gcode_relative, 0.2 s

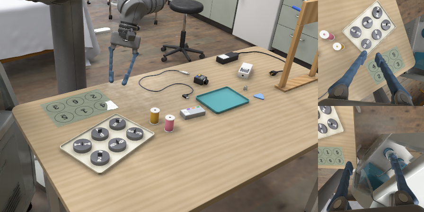R 441 -615 278, 0 0 -100, 0 -100 0, 124. L 569 -189 163, 14 -37 -92, -73 -67 15, 28. Camera 1366 -908 739, -54 65 -53, 74 67 7

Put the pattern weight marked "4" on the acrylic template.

T2 G91 G1 X12.0 Y-35.5 Z-18.4 A-4.3 B-4.6 C-4.3 S27.9
